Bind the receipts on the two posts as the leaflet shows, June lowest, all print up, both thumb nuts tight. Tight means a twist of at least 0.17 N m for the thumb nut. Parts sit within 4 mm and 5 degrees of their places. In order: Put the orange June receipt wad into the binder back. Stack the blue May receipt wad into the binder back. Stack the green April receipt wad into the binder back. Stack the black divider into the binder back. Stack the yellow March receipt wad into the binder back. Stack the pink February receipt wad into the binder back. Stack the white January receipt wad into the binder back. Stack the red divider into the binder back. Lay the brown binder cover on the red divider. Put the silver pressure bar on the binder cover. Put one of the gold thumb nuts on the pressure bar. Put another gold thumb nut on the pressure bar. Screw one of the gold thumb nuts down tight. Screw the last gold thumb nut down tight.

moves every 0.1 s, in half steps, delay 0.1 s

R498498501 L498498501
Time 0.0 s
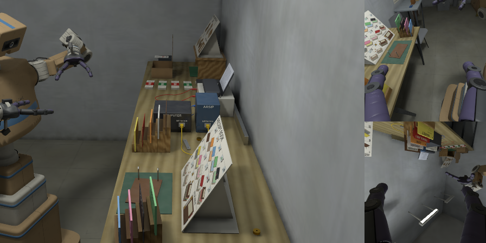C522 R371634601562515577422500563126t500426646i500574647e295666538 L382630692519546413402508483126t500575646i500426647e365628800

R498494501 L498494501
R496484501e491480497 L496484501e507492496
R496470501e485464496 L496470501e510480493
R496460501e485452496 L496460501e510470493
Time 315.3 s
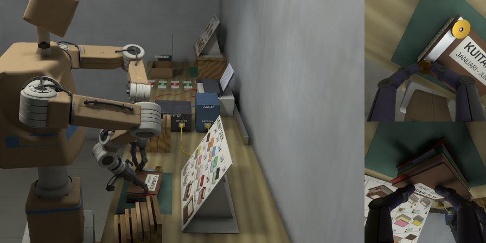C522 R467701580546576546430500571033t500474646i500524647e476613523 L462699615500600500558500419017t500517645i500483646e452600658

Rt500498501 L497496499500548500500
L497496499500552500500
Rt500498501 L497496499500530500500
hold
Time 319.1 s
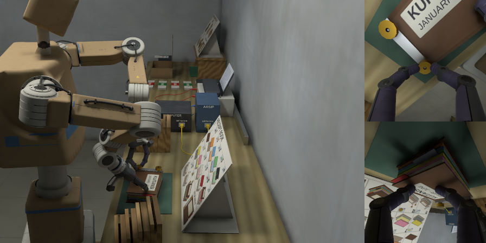C522 R467701579546576546430500571033t500475646i500525647e476613523 L462699615500600500429500429016t500516645i500483646e453592653

hold
L499496498500500500500t500484493i500524489
L499496498500496500500t500499500i500501500
L499494498500484500500t500502500i500498500
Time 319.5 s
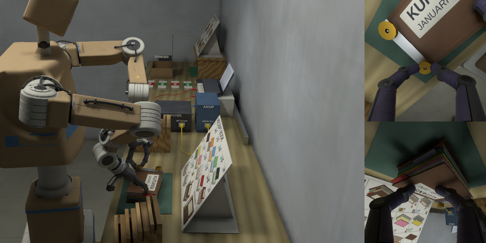C522 R467701579546576546430500571033t500475646i500525647e476613523 L462699615500600500430500429017t500517645i500483646e453592653

L497494499500468500500t500504500i500496500
L497496499500444500500t500506500i500495500
L497496499500422500500t500506500i500494500
L497498499500412500500i500496500
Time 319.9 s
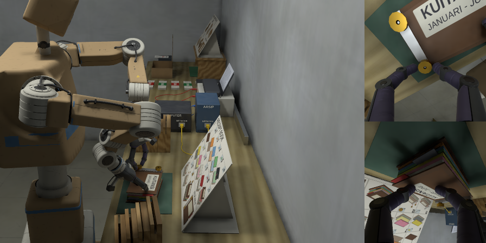C522 R467701579546576546430500571033t500475646i500525647e476613523 L462698614500600500455500411027t500522646i500479646e453593655

Ri500501500 L497498499502408499500e499512506
L497498499502408499500
L499498498500410500500
L500498500500408500500
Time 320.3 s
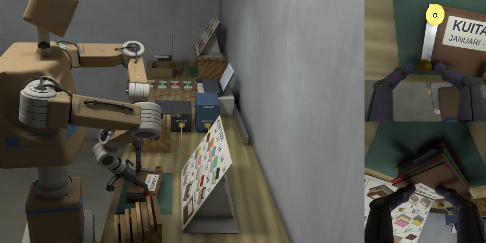C522 R467701579546576546430500571033t500475646i500525646e476613523 L462698614500600500519500402033t500525646i500476646e452596656

L499498498500414500500
L499498498500446500500
hold
hold
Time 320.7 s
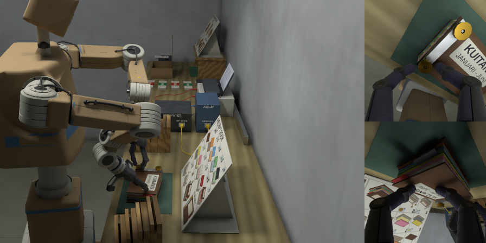C522 R467701579546576545430500571033t500475646i500525646e476613523 L462699615500600500564500423033t500525646i500476646e452600658

hold
Lt500490500i500510500
Lt500497499i500505499
Ri500500501 L499500498t500497500i500503500
Li500501500
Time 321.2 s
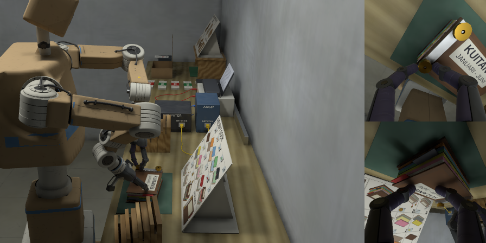C522 R467701579546576545430500571033t500475646i500525646e476613523 L462699614500600500563500423023t500520645i500481646e452600658

Lt500493499i500510498
Lt500486496i500520493
Lt500482493i500526489
hold
Lt500483493i500526488
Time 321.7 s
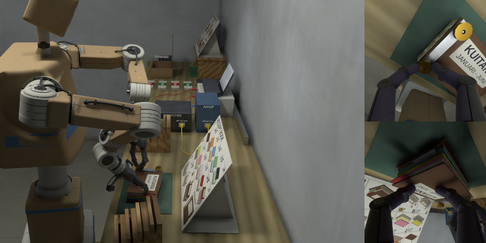C522 R467701579546576546430500571033t500475646i500525647e476613523 L462699614500600500563500423018t500517645i500483646e452600658

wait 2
L497496499500526500500t500475487i500536479
L497496499500546500500t500470484i500542474
L499496498502536499500t500470483i500543472
L500496500
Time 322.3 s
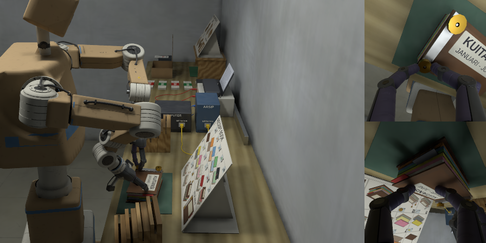C522 R467701579546576546430500571033t500475646i500525647e476613523 L461699614499600500547500412016t500516645i500484646e452599658

hold
hold
L502496503500500500500t500485493i500524489
Lt500501500i500501500
Lt500502500i500498500
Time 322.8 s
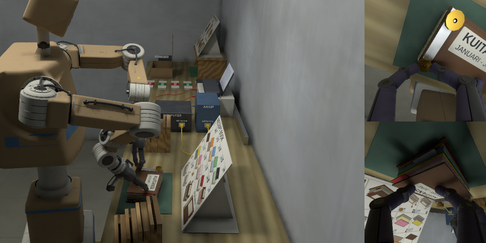C522 R467701580546576546430500571033t500475646i500525647e476613523 L461699614499600500544500410016t500516645i500484646e452599657

Lt500503500i500496500
Lt500505500i500495500
Lt500506500i500494500
L499498498t500506501
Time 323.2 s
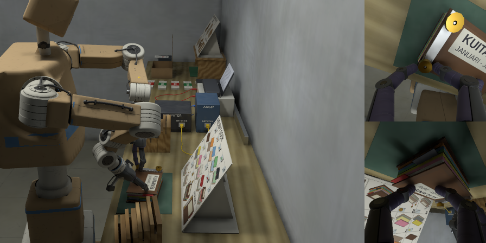C522 R467701579546576546430500571033t500475646i500525647e476613523 L462699615500600500545500410028t500523645i500478646e452599658

Lt500502501
Rt500499500i500501500
hold
L500498500
L500498500500498500500
L497496499500488500500i500501500
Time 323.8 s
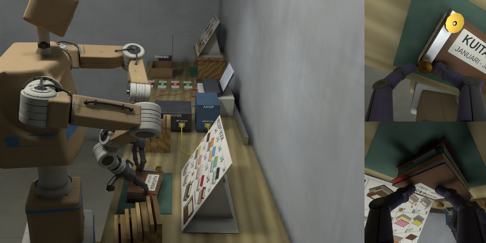C522 R467701580546576546430500571033t500475646i500525646e476613523 L462699615500600500545500411033t500525646i500475646e452599657

Rt500499501 L497494499500476500500
L497496499500470500500
L499498498500472500500
Ri500500501 L499498498500480500500
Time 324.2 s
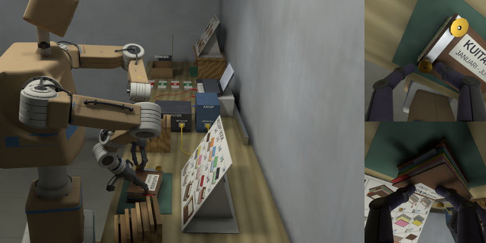C522 R467701579546576545430500571033t500475646i500525646e476613523 L462699615500600500559500419032t500525646i500476646e452600658

hold
hold
hold
Lt500495500i500505501
L499500498i500510501
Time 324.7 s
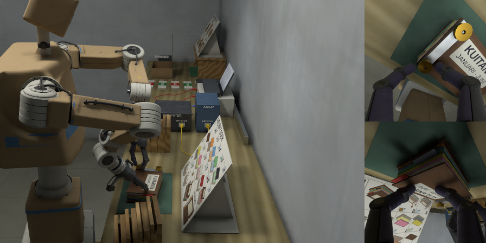C522 R467701579546576546430500571033t500475646i500525647e476613523 L462699615500600500564500423031t500524646i500476646e451600658

Lt500495500i500506500
Lt500495500i500506500
Lt500499500i500503499
Lt500493497i500513495
Lt500487494i500523490
Lt500482492i500529486
hold
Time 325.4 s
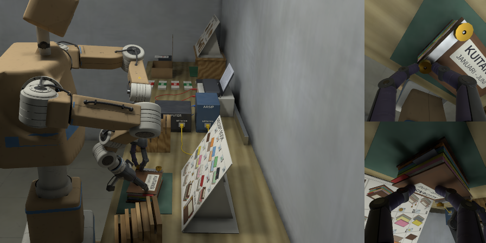C522 R467701579546576546430500571033t500475646i500525647e476613523 L462699615499600500564500423018t500518645i500484646e451600658

L499496498
hold
Li500527487
L499496498502504499500t500479491i500532484
Ri500500499 L499496498502526499500t500471485i500542473
Ri500500499 L499496498499544498500t500470483i500543471
Ri500499500 L499496498499536498500t500470484i500543472
Ri500500501 L500496500500516500500t500471484
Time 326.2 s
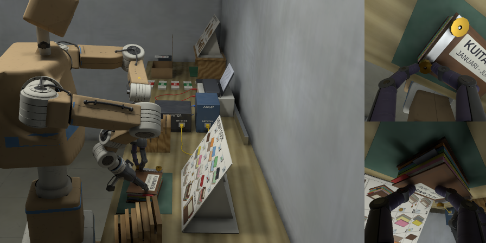C522 R467701579546576545430500571033t500475646i500525646e476613523 L462699614500600500551500414017t500517645i500484646e452600658

Rt500498501i500500501 Lt500481490i500528482
Lt500486493i500521488
Lt500489495i500517491
Lt500495498i500509496
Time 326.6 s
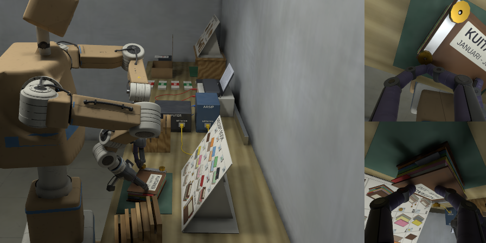C522 R467701580546576546430500571032t500475646i500524646e476613523 L462699614500600500544500410000t500508642i500497641e452599658

Lt500507502i500492502
Lt500516504i500480505
Rt500498500i500501500 Lt500516503i500479505
Li500479505
Li500490502
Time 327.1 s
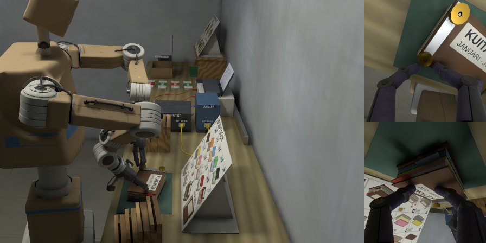C522 R468701580546576546430500571032t500475646i500524646e476613523 L462699615500600500544500410029t500524646i500478646e452599658

Li500497500
Rt500498501i500502501 L500498500
L512498504e500492500
L523498509
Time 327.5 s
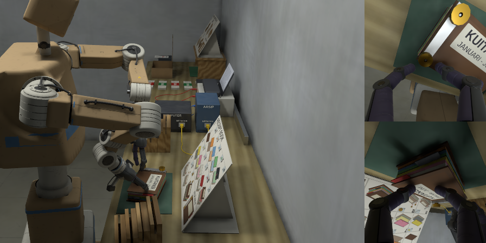C522 R467701580546576546430500571032t500475646i500524646e476613523 L462699615500600500544500410033t500525646i500475646e452599658

L518496505500498500500
Rt500497501 L506496501500492500500
L499496498500482500500
Ri500502501 L497496499500472500500
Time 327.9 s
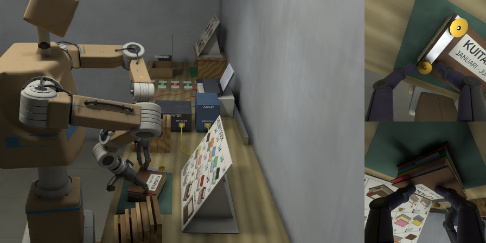C522 R467701580546576546430500571032t500475646i500524646e476613523 L466699616500600500550500413033t500525646i500475646e452598658

L499498498500470500500
L499498498502476499500
L499498498502486499500
Ri500503502
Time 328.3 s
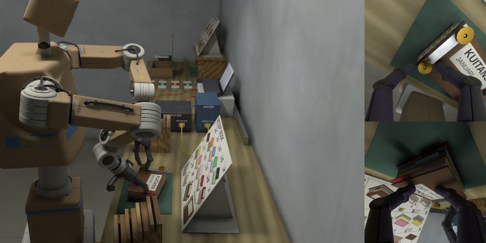C522 R467701580546576546430500571032t500475646i500524646e476613523 L466699616500600500564500423033t500525646i500475646e452599658

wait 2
Lt500490500i500510500
L497498499t500496499i500506499
Ri500504501 Lt500497500i500503500
Lt500496500i500501500
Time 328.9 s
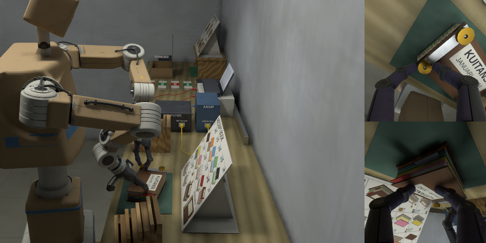C522 R467701580546576546430500571032t500475646i500523647e476613523 L466699616500600500564500423022t500519646i500480646e452599658

Rt500498501 Lt500497501i500499501
Lt500496500
Ri500504501 Lt500496498i500508497
Ri500504501 Lt500489495i500518493
Lt500483492i500527488
Ri500504501 Li500525489
Lt500483493
Ri500505501
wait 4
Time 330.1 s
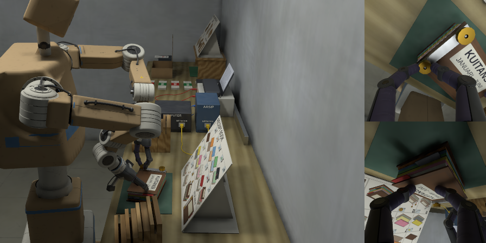C522 R467701580546576546430500571032t500475646i500524647e476613523 L466699616500600500564500423017t500517645i500483646e452600658

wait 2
L499496498500524500500t500475487i500535480
L499496498500546500500t500470483i500541474
Rt500497500 L499498498500536500500i500542474
Lt500470483
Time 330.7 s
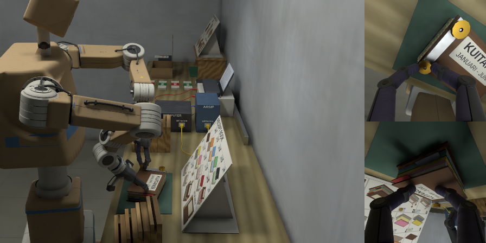C522 R467701580546576546430500571032t500476646i500524647e476613523 L466699616500600500548500412017t500517645i500483646e452599658

L497496499
Rt500497501i500505501
R495500496t500490501i500512501 Lt500477488i500534482
R494482494t500481500i500522500 Lt500492497i500513496
R498460489499502503500t500479500i500523500e504490485 L498494501t500501500i500499500
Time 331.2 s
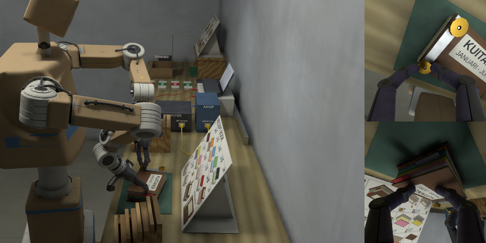C522 R467701579546576546430500571035t500474646i500526647e476613523 L466699616500600500547500412017t500517645i500483646e452599658

R520446465497512507500t500490499i500510499e515474468 L499478503499498498500t500503500i500497500
R541448439495520511500t500501500i500499500e522456447 L501464504499492498500t500504500i500495500
R551452422495526513500t500505500i500494500e526448427 L501466509499480498500t500517500i500483500
R553456414496528515500t500505500i500494500e521442413 L505478514499468496500t500518501i500482501
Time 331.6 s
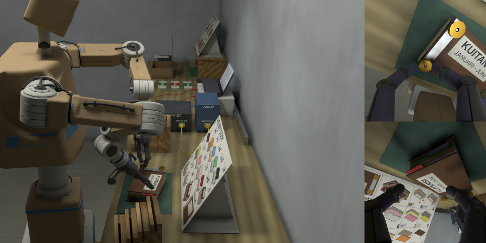C522 R473691570545580540437497577068t500458646i500543647e480606512 L466694617501600499551499414025t500521645i500479646e451595660

R552456412494528516500e513436409 L507484517499462496500
R550456413491526516500t500501500 L508486519499462496500
R550454413491526516500 L506486520499462496500t500502500
R553452414490526514500 L506486520498460497500t500501500
